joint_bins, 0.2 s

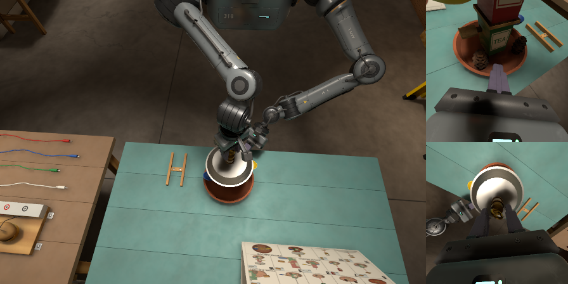R joints 115 -4 -131 60 -64 43 -65, 608 -39 271, 0 0 -100, 64 -77 0, 37. L joints 61 37 -108 104 8 -35 -106, 518 10 48, 65 -52 -56, -62 -78 0, 0. Torso joints 437. Base. Camera 967 -48 995, -47 -6 -88, -8 100 -3

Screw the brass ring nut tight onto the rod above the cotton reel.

122 130 140 121 113 119 148 8 128 128 128 128 128 128 128 0 128 128 128 128
